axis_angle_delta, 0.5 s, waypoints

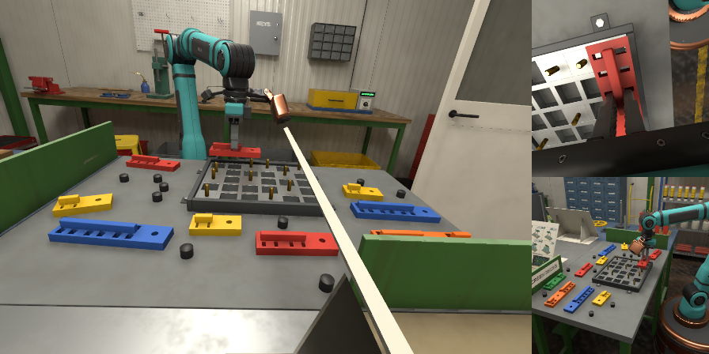R 440 52 94, 0 0 -100, -93 36 0, 11. Camera 1130 -167 303, -83 40 -39, 40 91 7

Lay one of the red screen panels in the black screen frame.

position: 0.0 -0.1 -0.8; rotation: -0.99 0.07 0.09 0.2; gripper: 0.0
